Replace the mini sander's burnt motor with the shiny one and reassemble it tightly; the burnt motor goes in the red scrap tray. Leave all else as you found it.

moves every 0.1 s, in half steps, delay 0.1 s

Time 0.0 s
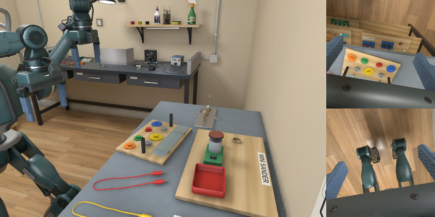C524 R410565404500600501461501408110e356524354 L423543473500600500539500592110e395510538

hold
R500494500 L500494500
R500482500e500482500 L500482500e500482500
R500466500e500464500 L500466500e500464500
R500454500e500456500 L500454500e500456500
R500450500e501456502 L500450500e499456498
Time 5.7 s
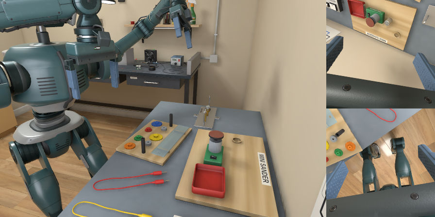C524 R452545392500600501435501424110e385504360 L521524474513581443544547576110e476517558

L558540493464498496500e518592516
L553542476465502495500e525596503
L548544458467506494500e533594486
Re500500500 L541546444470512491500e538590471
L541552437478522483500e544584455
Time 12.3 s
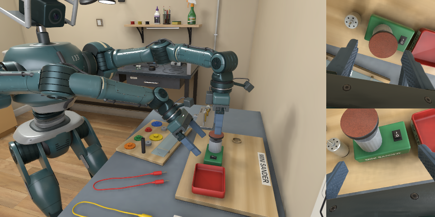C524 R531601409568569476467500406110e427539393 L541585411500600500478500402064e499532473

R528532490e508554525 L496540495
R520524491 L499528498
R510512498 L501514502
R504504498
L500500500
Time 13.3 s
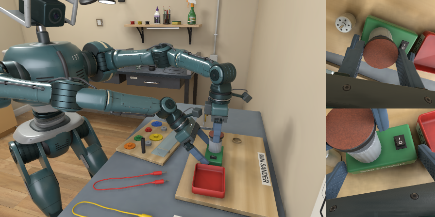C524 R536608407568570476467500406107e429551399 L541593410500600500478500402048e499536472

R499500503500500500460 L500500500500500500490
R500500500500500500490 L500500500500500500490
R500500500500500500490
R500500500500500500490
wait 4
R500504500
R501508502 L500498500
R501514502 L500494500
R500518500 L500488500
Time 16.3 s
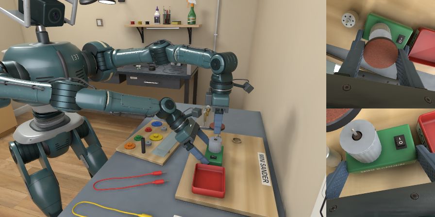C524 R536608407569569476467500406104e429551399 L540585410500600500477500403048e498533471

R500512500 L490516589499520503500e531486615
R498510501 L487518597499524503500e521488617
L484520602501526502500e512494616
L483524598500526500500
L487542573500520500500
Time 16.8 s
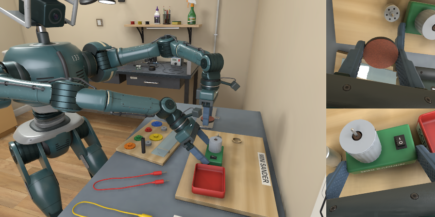C524 R536608407568569476467500406104e429551399 L537590435500600500457500410048e505530500

L493562544501512502500
L497574519
L500572504
L500558500e503516492
L499538498
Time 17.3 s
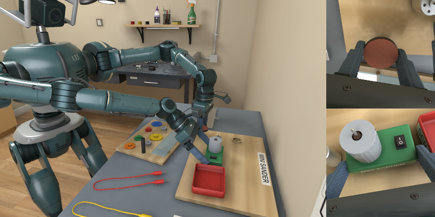C524 R536608407568569476467500406104e429551399 L536607444499600500450500413048e506537511

L499518498
L500510500500500500516
hold
hold
hold
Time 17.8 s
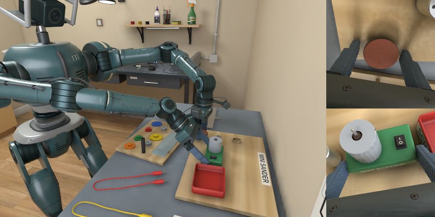C524 R536608407568569476467500406104e429551399 L536610443499600500450500413064e506538510

L502500499
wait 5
L498500501
hold
L500500500
hold
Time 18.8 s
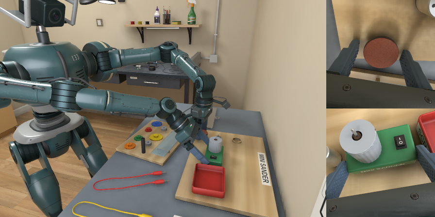C524 R536608407568569476467500406104e429551399 L536610444499600500450500413064e506538510

hold
L500474500
L502446499
L502428499
L501422497500500500496
L502422490500502500500e494464492
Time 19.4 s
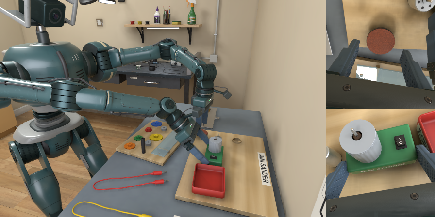C524 R536608407568569476467500406104e429551399 L536598444499600500450499413064e506535512

L507428480502504499500
L509454450502510499500
L514480420500516500500
L516498404500518500500
L515502402500518500496
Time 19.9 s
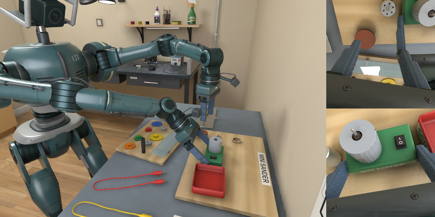C524 R536608407568569476467500406104e429551399 L538585431500600500443500418060e505529501

L514510405500518500500
L514520414499516498500
L511542443499510498500
L506562474e490528467
L504564494500502500500
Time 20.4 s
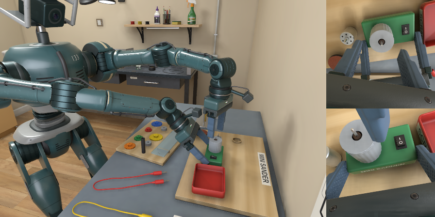C524 R536608407568569476467500406104e429551399 L540593410499600500433500426056e499536472

L502552499
L502530499
hold
hold
L500500500
hold
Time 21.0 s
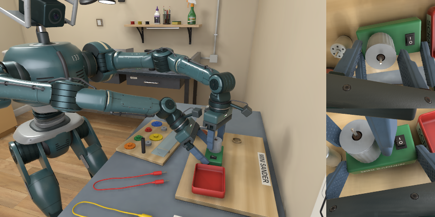C524 R536608407568569476467500406104e429551399 L541600410499600500432500427056e499540472

L500502500500500500460
L502502499500500500460
L502500499500500500460
L500500500500500500460
L500500500500500500490
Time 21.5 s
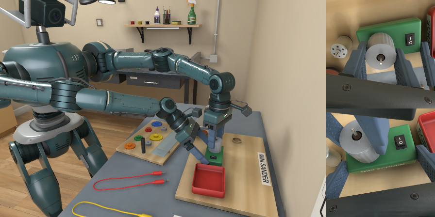C524 R536608407568569476467500406104e429551399 L541600410499600500432500427042e500540472

L500500500500500500490
L500500500500496500490
L500500500500482500500
L500500500500462500500
L500500500501430502500
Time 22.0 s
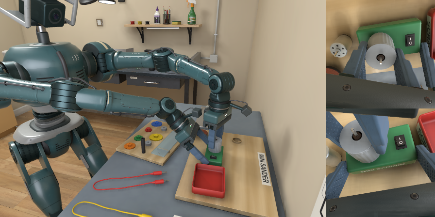C524 R536608407568569476467500406104e429551398 L541600410500600500439500421041e500540472

L500500500501404502500e498496496
L500500500501394502500
L500500500501392502500
L500500500501394502500e498494496
L500500500501392502500
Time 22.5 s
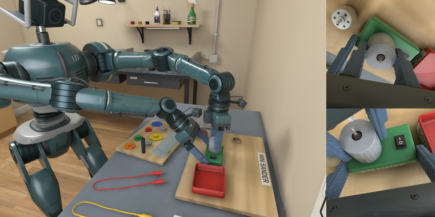C524 R536608407568569476467500406104e429551398 L541600410500600500513500401041e500539472

L500500500501392502500
L500500500501392502500e497492497
L500500500501392502500
L500500500502392504500
L498500501502392504500
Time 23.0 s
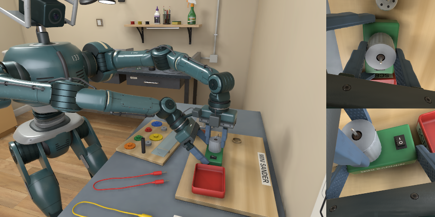C524 R536608407568569476467500406104e429551399 L541600409500600500591500458041e499537472

L498500501501392502500e497492499
L498500501499392503500
L498500501500392504500
L498500501500394504500e498494494
L498500501499394503500
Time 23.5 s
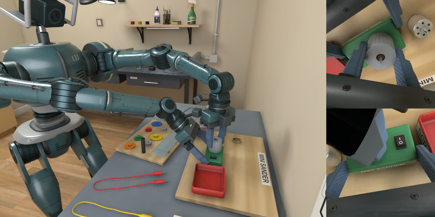C524 R536608407568569476467500406104e429551398 L541600409501600500584499555041e499536471

L498500501499392503500
L498500501500392504500
L498502501500394504500
L498500501499394503500
L498500501499392503500
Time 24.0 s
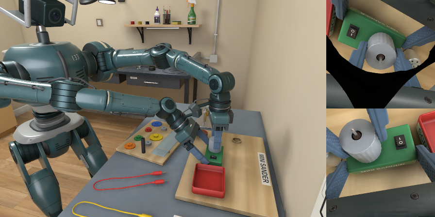C524 R536608407568569476467500406104e429551398 L541600410500600501500499600041e498536471

L497500499499392503500
L499502498499392503500e496492495
L499500498499392503500e499498498
L500500500501392502500
R501510502 L500500500501392502500
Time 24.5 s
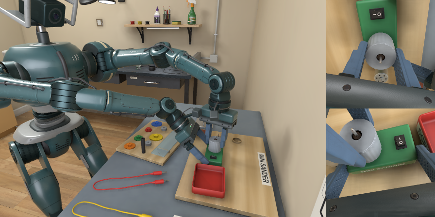C524 R536608407568569476467500406104e429551398 L541599410500600500416500554041e498535470

L500500500500392500500
L499500498501400502500
L499500498501438502500
L499502498500478500500
hold
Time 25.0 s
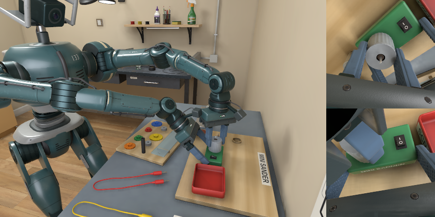C524 R536608407568569476467500406104e429551399 L541599410500600500405500470041e498535471

hold
L500502500501500502510
L500502500499500503509
hold
L502500499500500500500
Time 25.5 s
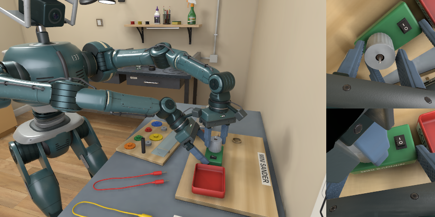C524 R536608407568569476467500406104e429551399 L540599410499600500405499468050e498535471

L502500499500508500500
L500502500500546500500e497494499
L501502502499588498500
L502500499499606498500
L503502501500610500500
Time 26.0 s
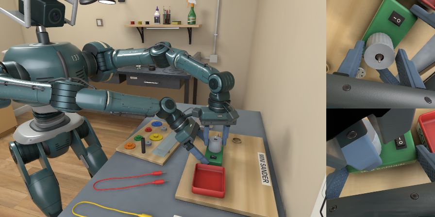C524 R536608407568569476467500406104e429551399 L540599410500600500401500511050e498534471

L502502499500612500500e500506500
L502502499500612500500
L502502499499612498500
L502502499500610500500e499502503
Re501512502 L503502501500610500500
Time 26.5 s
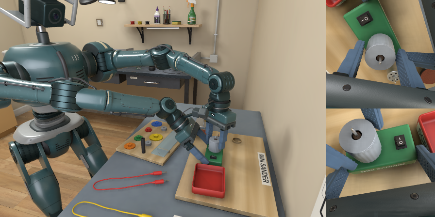C524 R536608407568569476467500406104e429551399 L540599410500600500460500592050e499537471

L500502500500610500500
L500502500500610500500
L502500499500610500500e498500501
L502502499500612500500
L502500499498612501500
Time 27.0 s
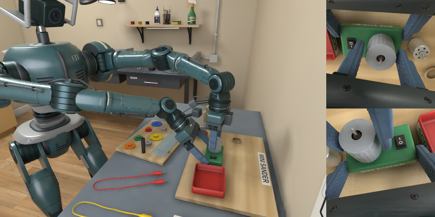C524 R536608407568569476467500406104e429552398 L540599409500600500566500575050e499538471

L501502502498610501500
L501502502499610498500e503500503
L502502499499610498500
L501500497499612498500
L500502500500610500500
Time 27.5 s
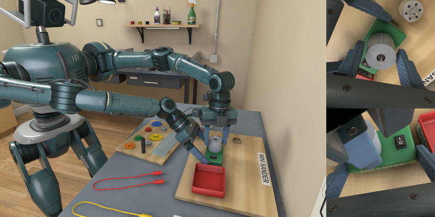C524 R536608407568569476467500406104e429552398 L540599410500600500598500482050e500539472

L502502499500610500500e497500499
L502502499500610500500
L502500499499604498500
L500502500500566500500
L502502499500524500500
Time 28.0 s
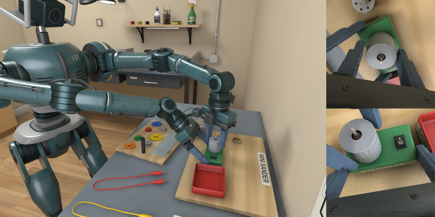C524 R536608407568569476467500406104e429552398 L540599410500600500549500413050e500540472

hold
L502502499500500500460
L500502500500500500460
L500502500500498500460
L500500500500498500460
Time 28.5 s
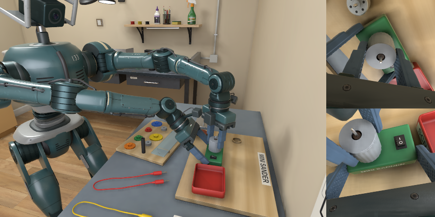C524 R536608407568569476467500406104e429552398 L540599409500600500545500411041e500540472

L500500500500492500500
L500500500501454502500
L500500500501412502500e497494499
L500500500501392502500
L500500500501390502500
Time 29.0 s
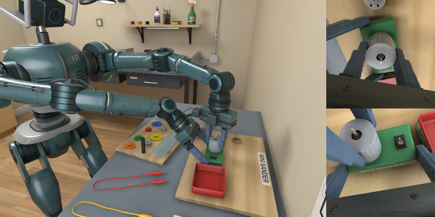C524 R536608407568569476467500406104e429552398 L541599409500600500585500447040e500540472

L501500502501388502500e499494498
L501500502501388502500
L498500501501388502500
L498500501501388502500e498492496
L498500501499388503500
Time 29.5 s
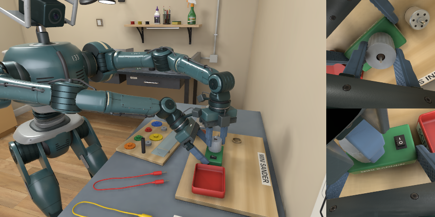C524 R536608407568569476467500406104e429552398 L541599409501600500593499538040e500539472

L498500501500390504500
L498500501500388504500
L498500501499388503500e498490501
L497500499499390503500
L497500499499388503500
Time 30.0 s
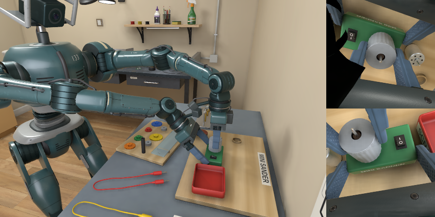C524 R536608407568569476467500406104e429552398 L541599410501600501515499599040e499537472

L497500499499388503500
L497500499499388503500e498492496
L497500499499390503500
L497500499499390503500
L497500499499390503500
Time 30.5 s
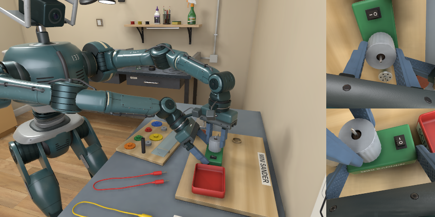C524 R536608407568569476467500406104e429552398 L541599410500600501422500563040e499536471

L498500496498388501500e496490502
L498502496498388501500
L499502498498396501500
L499502498498434501500
hold
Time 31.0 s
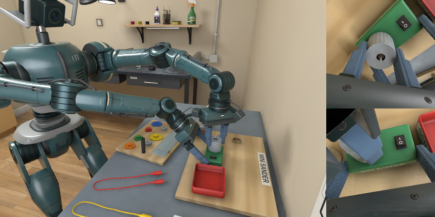C524 R536608407568569476467500406104e429552398 L541599410500600501404500471040e498535470

hold
hold
L501502497498500501510
hold
hold
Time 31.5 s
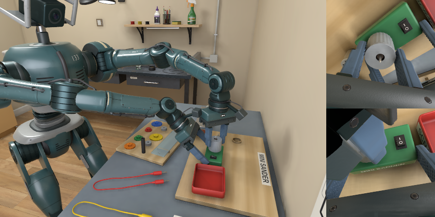C524 R536608407568569476467500406104e429552398 L540599410500600501406500466049e498535470

hold
L500500500500526500500
L500500500500570500500e500498500
L502502499500600500500
L502502499498610501500
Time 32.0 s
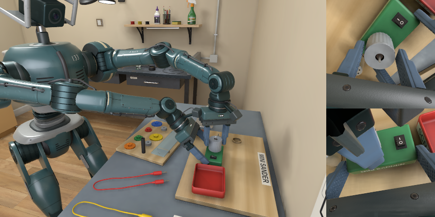C524 R536608407568569476467500406104e429552398 L540599409500600500400500510050e498535471

L502502499498612501500e500504506
L502500499500612500500
L502500499499612498500
L500502500499612498500
L501502502500610500500e501502502
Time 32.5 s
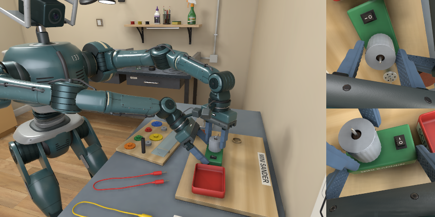C524 R536608407568569476467500406104e429552398 L540599409500600500449500586050e499536471

L502502499500610500500
L502502499500612500500
L501502502500612500500e502504499
L502500499500612500500
L502500499499612498500
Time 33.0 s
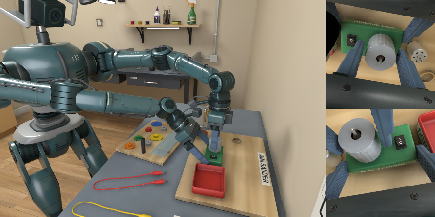C524 R536608407568569476467500406104e429552398 L540599410499600500549500587050e499538472

L502502499499610498500e503502501
L502502499500610500500
L499502498500610500500
L500504500500610500500e500502500
L503502501500612500500
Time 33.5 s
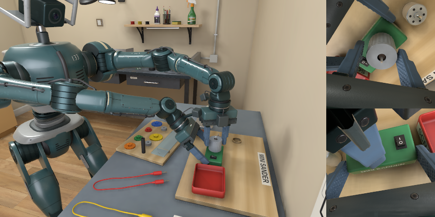C524 R536608407568569476467500406104e429552399 L540599410499600500600501503050e500539472

L502500499500612500500
L500502500500612500500
L502500499497612499500e502500506
L502502499497586499500
L502502499500542500500
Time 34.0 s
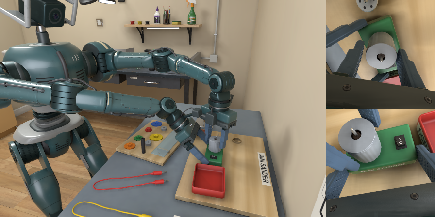C524 R536608407568569476467500406104e429552398 L540599410499600500554500416050e500540472

hold
hold
L500502500500498500460
L500502500500500500460
L503500501500500500460
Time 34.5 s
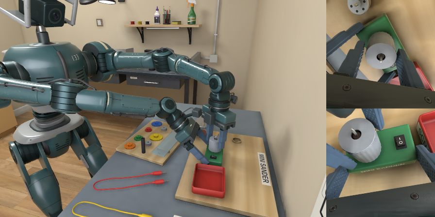C524 R536608407568569476467500406104e429552398 L540599410499600500545500411044e500540472

L503500501500500500460
hold
hold
L503500501500474500500
L503500501500430500500
L503500501501400502500e497492499
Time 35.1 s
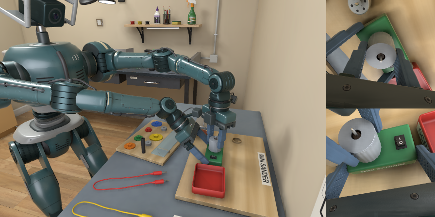C524 R536608407568569476467500406104e429552399 L540599409499600500551500414041e500540472

L501500502501388502500
L501500502501386502500
L501500502501388502500
L499500503501388502500e500492496
L499500503502386504500
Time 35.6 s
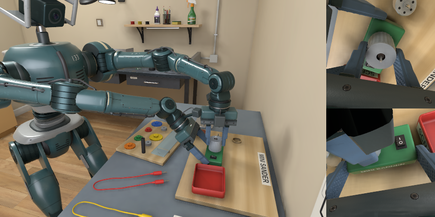C524 R536608407568569476467500406104e429552398 L541599409500600500600500496040e500539472

L498500501502388504500
L496500502502388504500
L496500502500388504500e499492498
L496500502500388504500
L496500500499388503500
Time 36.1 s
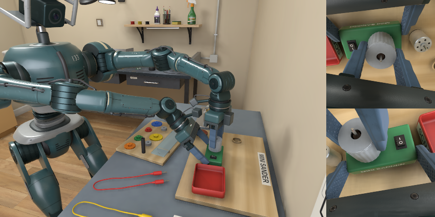C524 R536608407568569476467500406104e429552398 L541599409501600500554499584041e499538472

L496500500499388503500
L496500500499388503500e499490498
L497500499500388504500
L497500497499388503500
L497500497499388503500
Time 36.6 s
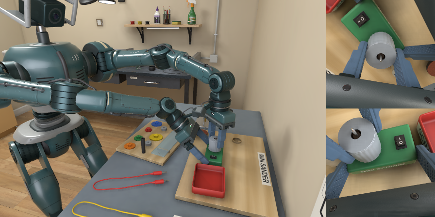C524 R536608407568569476467500406104e429552398 L541599410500600501455500589040e499536471

L497500497499388503500e497492499
L497500497499388503500
L498500496501390502500
L498500496499388503500e498492494
L498500496498414501500
